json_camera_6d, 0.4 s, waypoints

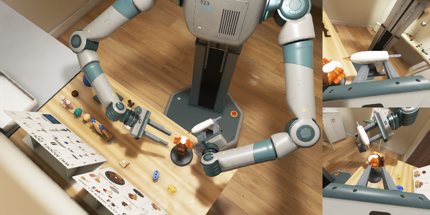R 24 136 1354, 82 47 31, -32 84 -44, 39. L 212 78 1353, 10 -52 85, 77 -50 -40, 48. Base. Camera 1423, -3 -47 -88
{"right": {"position": [0.024, 0.136, 1.354], "rotation": [0.468, -0.264, -0.844, -0.318, 0.840, -0.439], "gripper": 0.039}, "left": {"position": [0.212, 0.078, 1.353], "rotation": [-0.629, -0.695, -0.348, 0.771, -0.498, -0.397], "gripper": 0.048}, "base": [0.000, 0.000, 0.000]}

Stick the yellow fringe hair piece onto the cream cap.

{"right": {"position": [0.014, 0.231, 1.320], "rotation": [0.624, -0.027, -0.781, -0.487, 0.768, -0.416], "gripper": 0.039}, "left": {"position": [0.210, 0.086, 1.369], "rotation": [-0.627, -0.693, -0.356, 0.774, -0.501, -0.388], "gripper": 0.048}, "base": [0.000, 0.000, 0.000]}
